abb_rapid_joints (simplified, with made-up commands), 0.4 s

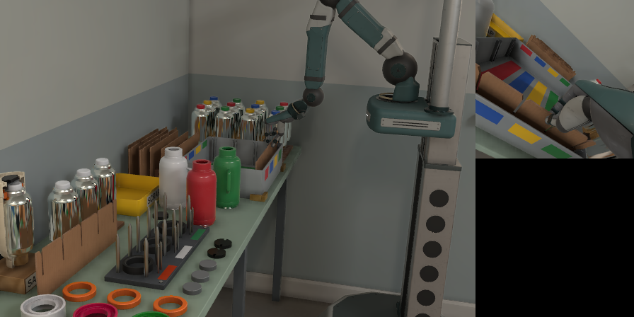R joints 8 40 139 -45 3, 490 -43 120, 15 1 -99, 97 -17 15, 0, tips 15 40 124, 17 52 125, 6 45 63. Torso joints 718. Base. Camera 206 2160 689, 17 -95 -27, -98 -19 4
MoveAbsJ [7.9,40.2,139.2,-44.8,2.6], v10, fine, tool0;
g_MoveTo 0.0;
Set_thumb [15.5,39.8,123.7];
Set_index [16.6,51.7,125.5];
Set_middle [6.5,44.6,63.2];
Set_torso [718.5];
Set_base [0.0,0.0,0.0];

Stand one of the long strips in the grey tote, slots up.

MoveAbsJ [8.1,42.9,138.2,-46.6,2.2], v40, fine, tool0;
g_MoveTo 0.5;
Set_thumb [20.9,70.9,107.7];
Set_index [23.5,20.9,108.5];
Set_middle [6.5,44.7,63.1];
